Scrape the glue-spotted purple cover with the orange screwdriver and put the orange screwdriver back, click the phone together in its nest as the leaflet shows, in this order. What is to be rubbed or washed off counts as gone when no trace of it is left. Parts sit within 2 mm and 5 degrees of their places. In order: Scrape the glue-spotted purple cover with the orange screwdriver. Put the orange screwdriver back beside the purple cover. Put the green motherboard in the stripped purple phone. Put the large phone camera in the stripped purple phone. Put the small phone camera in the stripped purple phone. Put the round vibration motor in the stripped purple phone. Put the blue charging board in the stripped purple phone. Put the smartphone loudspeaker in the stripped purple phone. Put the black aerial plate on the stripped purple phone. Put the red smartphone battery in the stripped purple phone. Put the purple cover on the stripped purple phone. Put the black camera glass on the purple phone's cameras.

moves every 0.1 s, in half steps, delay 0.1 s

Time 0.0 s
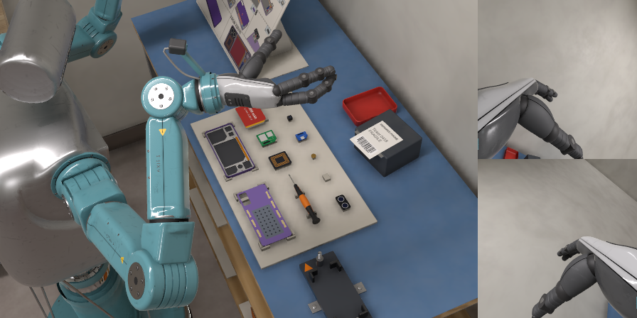C551 R510673447576485563564504423096t515488623i521606624m504606625e451725382 L458708570558490419423525441096t515512623i521394624m504394625e380785603

hold
B500497499
B499488496
B498476493
B498464489
B497454486
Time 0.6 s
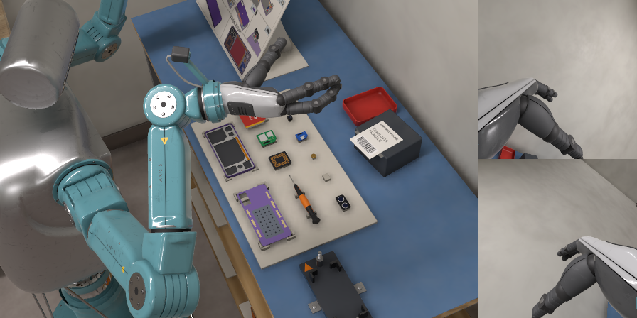C551 R514673436578485561562504422096t515488623i521606624m504606625e453725372 L464708560556490418422525443096t515512623i521394624m504394625e386785594

B496446484
B496440482
B495437481
B495436481
B495437481
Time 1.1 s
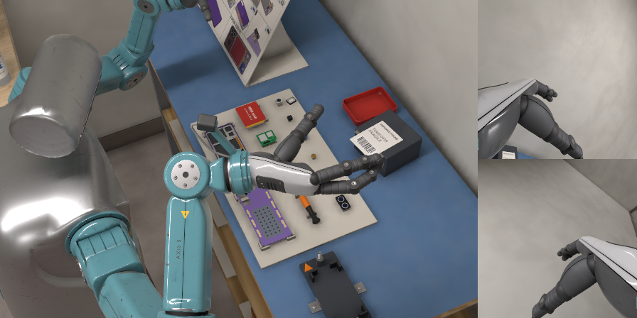C551 R525673396582485556557504418096t515488623i521606624m504606625e460725336 L484708522551490414418525448096t515512623i521394624m504394625e408785562

B496441482
B496448484
B497456486
B498465489
B498476493
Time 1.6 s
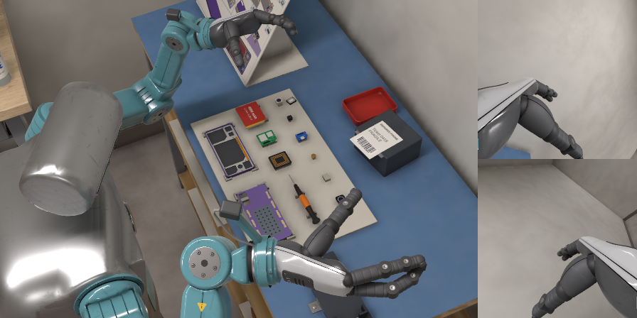C551 R531673362585485551552504415096t515488623i521606624m504606625e463725306 L498708490546490412415525453096t515512623i521394624m504394625e425785535

B499488496
hold
hold
hold
hold
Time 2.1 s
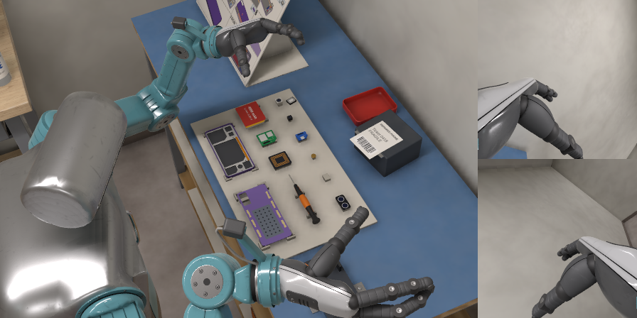C551 R532673359585485550551504414096t515488623i521606624m504606625e463725303 L499708488545490411415525454096t515512623i521394624m504394625e426785532

hold
hold
hold
E509500
E530501
E562501
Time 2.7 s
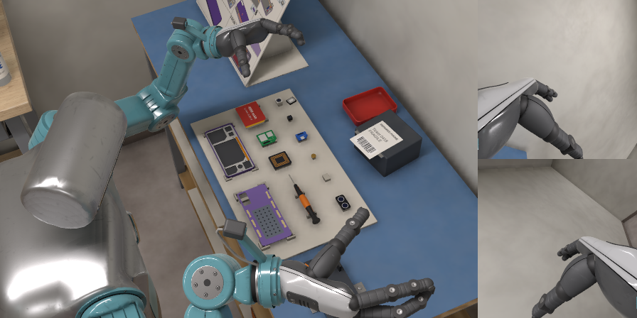C551 R532673358585485550551504414096t515488623i521606624m504606625e463725303 L499708487545490411415525454096t515512623i521394624m504394625e426785532

E594502
E621502
E639502
E645502
E638502
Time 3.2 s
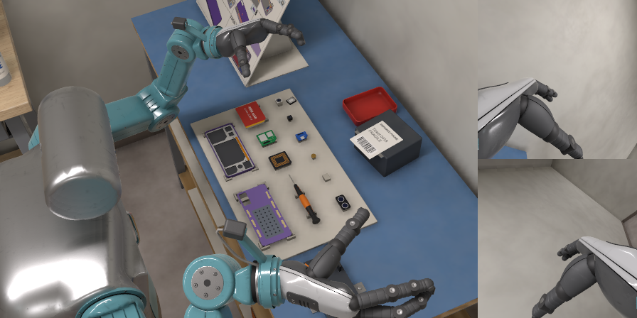C551 R532673358585485550551504414096t515488623i521606624m504606625e463725303 L499708487545490411415525454096t515512623i521394624m504394625e426785532

E619502
E590502
E555501
hold
hold
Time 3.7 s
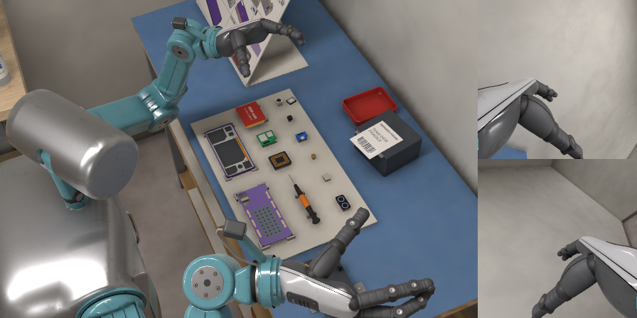C551 R532673358585485550551504414096t515488623i521606624m504606625e463725303 L499708487545490411415525454096t515512623i521394624m504394625e426785532

hold
hold
hold
hold
L502514499508496502500t500498501i500502501m500502500
L503532501519494504500t500493501i500507501m500508500
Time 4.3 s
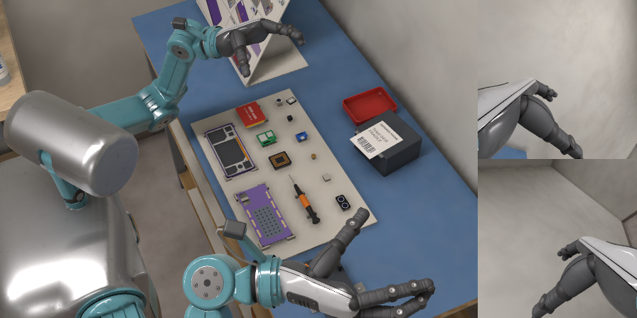C551 R532673358585485550551504414096t515488623i521606624m504606625e463725303 L499709487546492412415525454096t515512623i521395624m504394625e426785532

L504556499534488503500t500489501i500511501m500512500
L507574500545484505500t500493500m500511500
L509588499552482508500t500495500i500504500m500505500
L509596496557480509500t500495501i500502500
L508600494559480508500t500481501i500512501m500506500
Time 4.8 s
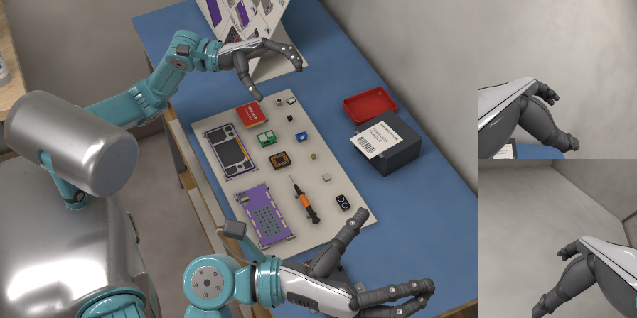C551 R532673358585485550551504414096t515488623i521606624m504606625e463725303 L501727487556525421419538454080t515501624i521406626m504407625e419785537

L509598496559480508500t500496500i500502500m500501500
L511598495559480508500t500486500i500509501m500506500
L512600492558480511500t500508499i500495499m500498500
L512602492558480511500i500496499
L512600492559480508500m500497500
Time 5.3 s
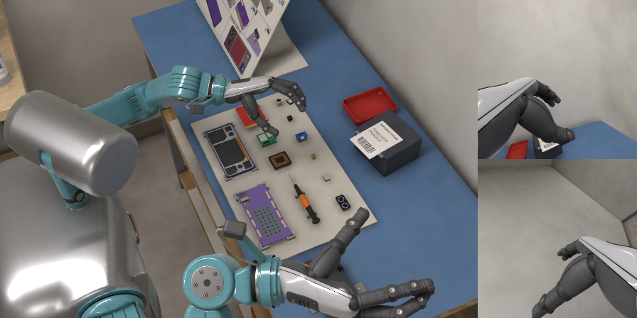C551 R532673358585485550551504414096t515488623i521606624m504606625e463725303 L505759487565566462424555466070t515494625i521410626m504409625e414787538

L512602492559480508500
L512602489557478509500
L512598492555480508500e518526470
L510588493551482506500e515522473
L508568494539486504500
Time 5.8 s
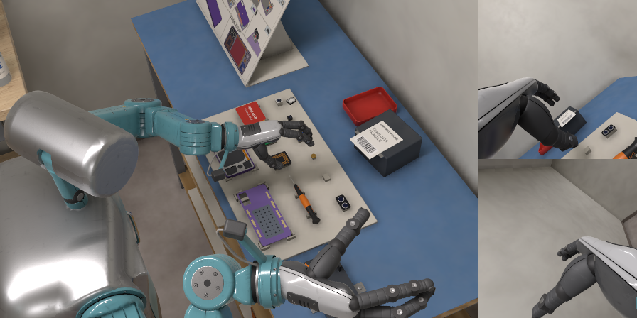C551 R532673358585485550551504414096t515488623i521606624m504606625e463725303 L507783487562578507424562482075t515498624i521408625m504408625e417793532

L505546494527492503500
L503524498514496503500
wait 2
L500500500
L500500500498500501500t500496500i500504500m500503500
L502504499496498505500t500491500i500509500m500508500
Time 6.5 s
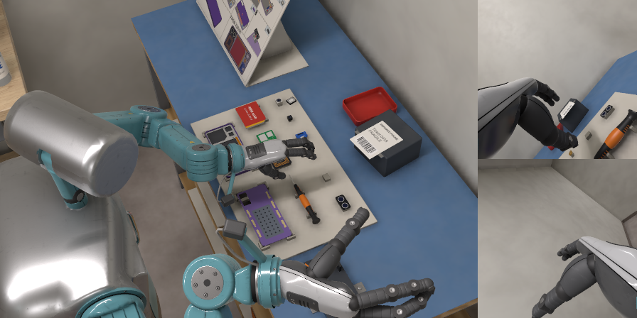C551 R532673358585485550551504414096t515488623i521606624m504606625e463725303 L508791487560576524424564488075t515498624i521408625m504408625e419796528

L505508497494496512500t500487500i500513500m500512500
L508514494490494521500t500494500i500506500m500508500
L512518492486492529500t500488499i500508499
L513524491482492534500t499500500i500502500m500502500
L514526488480490538500t500497500i500503500m500503500
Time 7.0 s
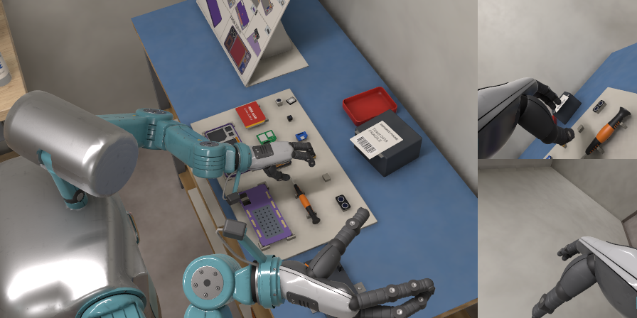C551 R532673358585485550551504414096t515488623i521606624m504606625e463725303 L510795485544588519415548479048t515483624i521422625m504419625e426795522

L514528488481490540500t501481496i500514498m500510498e544484469
L516526489482490537500t500499500i500501500m500502500
L515524490482490534500t500504501i500497501
L510524490484492533500
L510518493488494525500
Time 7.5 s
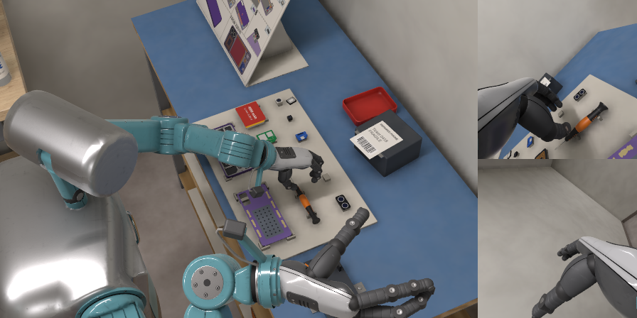C551 R532673358585485550551504414096t515488623i521606624m504606625e463725303 L512802482514599507407515467039t515479624i521426625m504424625e435793516

L507512495491496516500
L503504498496498508500
hold
L500500500
hold
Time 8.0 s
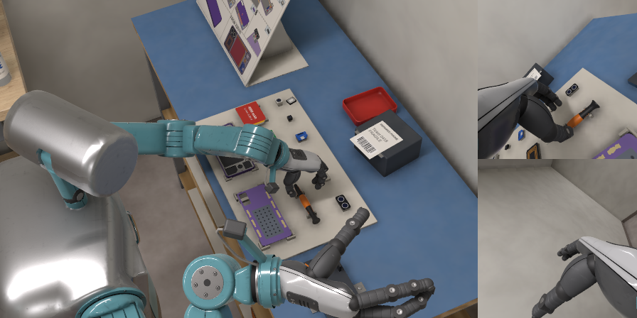C551 R532673358585485550551504414096t515488623i521606624m504606625e463725303 L513805481500600500407500463045t515483625i521423626m504423625e439791512

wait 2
L500504500t500494500i500506500m500505500
L500510500
L498520501t500494500i500506500m500505500
L498524501t500495500i500505500m500505500
L497526499t500497499i500503499m500501499
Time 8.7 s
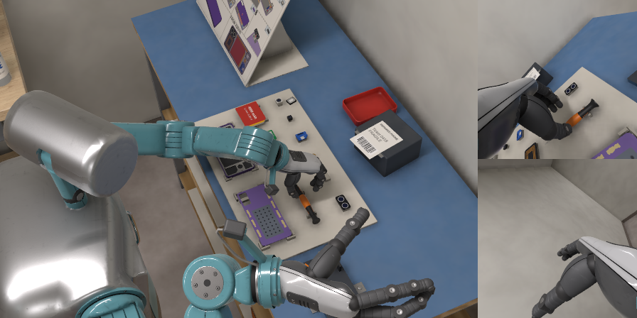C551 R532673358585485550551504414096t515488623i521606624m504606625e463725303 L513807481500600500407500463035t515478625i521429626m504428625e438792512

L499526498t500491498i500506498m500503499
L500526500t500498500i500502500m500501500
L500524500t500493499i500505500m500503500
L500518500t501489497i500507498m500504499
L500512500t500503500i500497500m500501500
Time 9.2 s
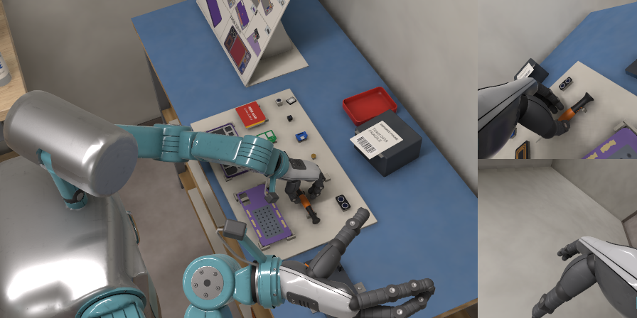C551 R532673358585485550551504414096t515488623i521606624m504606625e463725303 L512815481500600500407500463020t516469624i521436625m504432625e435796512

Li500494501
Lt499510502i500493502
Lt500504501i500498501
Lt500496500i500505500m500504500
Lt500494500
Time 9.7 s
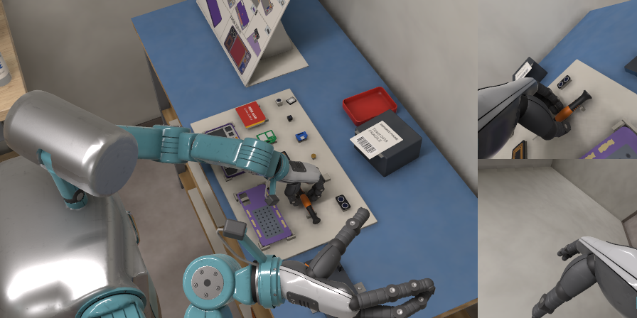C551 R532673358585485550551504414096t515488623i521606624m504606625e463725303 L512816481500600500407500463028t515475624i521432626m504433625e435796512

Li500506499m500504500
Lt500496500i500505500m500504500
Lt500496500i500505500m500504500
Lt500496500i500504500m500504500
Lt500501500i500499500m500504500
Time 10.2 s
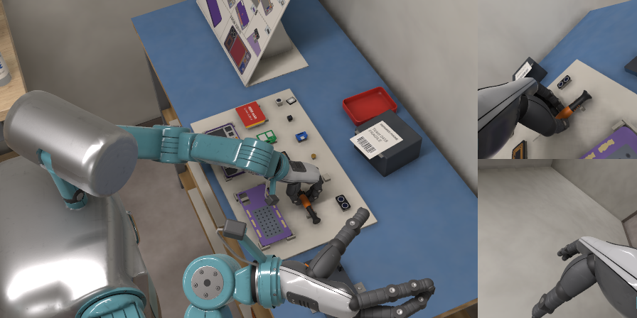C551 R532673358585485550551504414096t515488623i521606624m504606625e463725303 L512816481500600500407500463014t515468625i521440626m504439625e435796512

Lt500496499i500503499m500501500
Lt501489497i499508498m500502499
Lt502482494i499512496m500503498
Lt502481493m500505497
Li500513495m500506497
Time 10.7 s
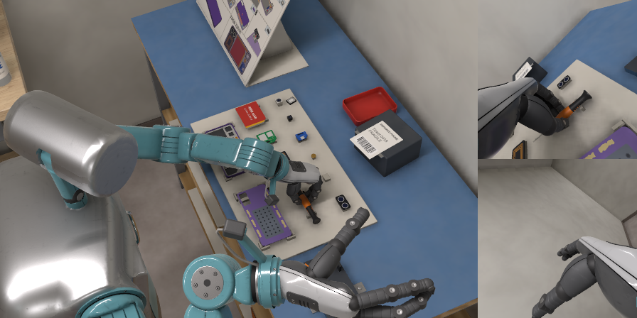C551 R532673358585485550551504414096t515488623i521606624m504606625e463725303 L512816481500600500407500463011t515466624i521441626m504440625e435796512

hold
Li499513495
hold
L500498500
L498492501497500499500
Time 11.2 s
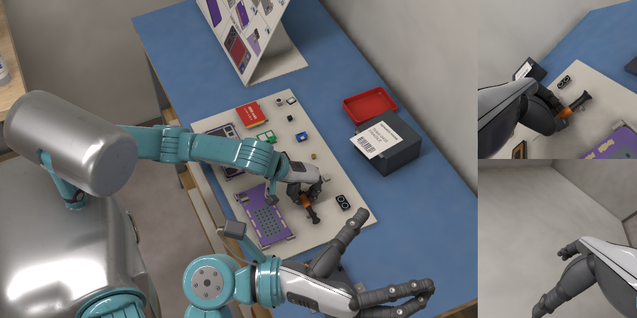C551 R532673358585485550551504414096t515488623i521606624m504606625e463725303 L512816481500600500407500463011t515466624i521441625m504440625e435796512

L496482501493500497500
L490472502485502496500
L482464505474504494500
L473460507463506489500e462514533
L469458507456506486500
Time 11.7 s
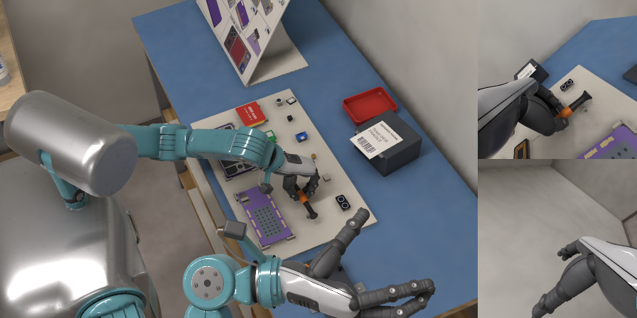C551 R532673358585485550551504414096t515488623i521606624m504606625e463725303 L510809481504599485406499465011t515466624i521441625m504440625e430797516

L467458506451508485500
L467464506449508487500
L466472507449508487500
L466482507451508485500
L467490506451508485500
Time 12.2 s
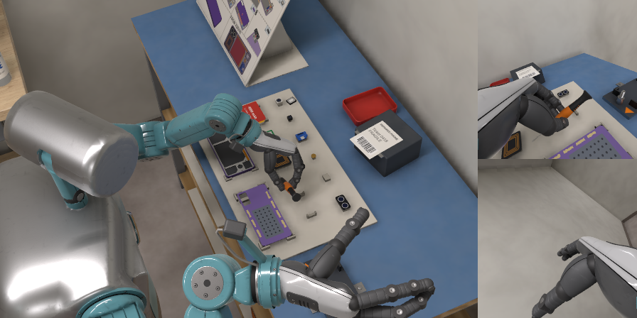C551 R532673358585485550551504414096t515488623i521606624m504606625e463725303 L502800481513584447404497472011t515466624i521441625m504440625e418803520

L469494504452508487500
L471496503455506488500
L475498503462504490500
L482500503473504492500
L491500501484502494500
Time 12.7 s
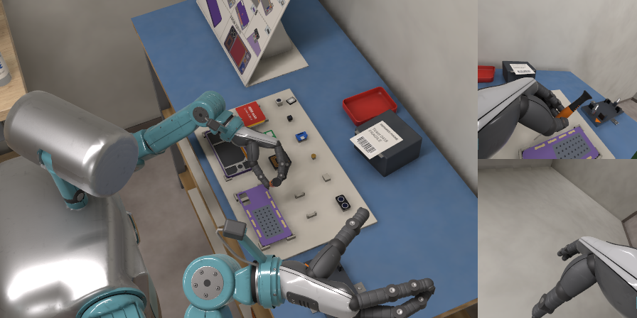C551 R532673358585485550551504414096t515488623i521606624m504606625e463725303 L494796481518552416402499479011t515466624i521441625m504440625e399812517

hold
Lt501483494
L500500500
hold
L497504499
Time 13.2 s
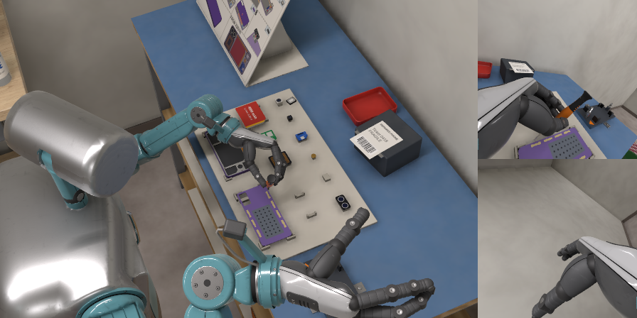C551 R532673358585485550551504414096t515488623i521606624m504606625e463725303 L493796481518547414402500479011t515466624i521441625m504440625e398813516

L496510498
L497514495
L500516490
L505514479
L512510468
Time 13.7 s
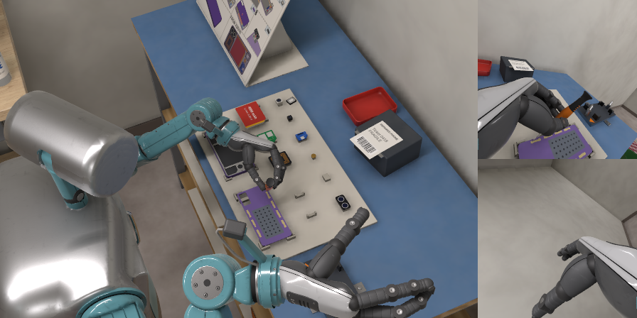C551 R532673358585485550551504414096t515488623i521606624m504606625e463725303 L492799479518547414402500479011t515466624i521441625m504440625e397814515

L516504460
L519502453
L519500450
L519500450
L520500452
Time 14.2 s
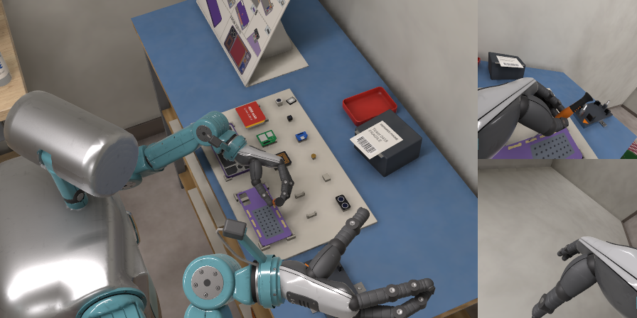C551 R532673358585485550551504414096t515488623i521606624m504606625e463725303 L497800467518548414402500480011t515466624i521441625m504441624e403816509

L519500450497500499500
L517500451
L517500454
L513500466e517496493
Le506492513
